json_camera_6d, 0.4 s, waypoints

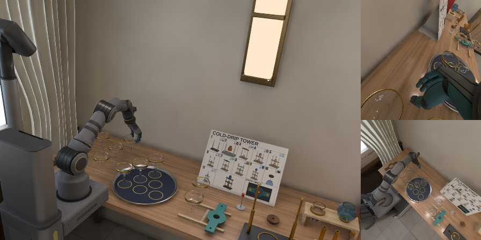R -269 104 1836, -26 65 72, 73 62 -29, 20, tips 13 23 104, 18 56 105, 3 56 105. Base. Camera 977, 8 -92 -39
{"arm": {"position": [-0.269, 0.104, 1.836], "rotation": [0.628, -0.451, 0.634, 0.733, 0.617, -0.288], "gripper": 0.020, "thumb": [0.013, 0.023, 0.104], "index": [0.018, 0.056, 0.105], "middle": [0.003, 0.056, 0.105]}, "base": [0.000, 0.000, 0.000]}

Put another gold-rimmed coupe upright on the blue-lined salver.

{"arm": {"position": [-0.266, 0.104, 1.835], "rotation": [0.627, -0.451, 0.635, 0.734, 0.616, -0.287], "gripper": 0.021, "thumb": [0.013, 0.023, 0.104], "index": [0.018, 0.056, 0.105], "middle": [0.003, 0.056, 0.105]}, "base": [0.000, 0.014, 0.000]}
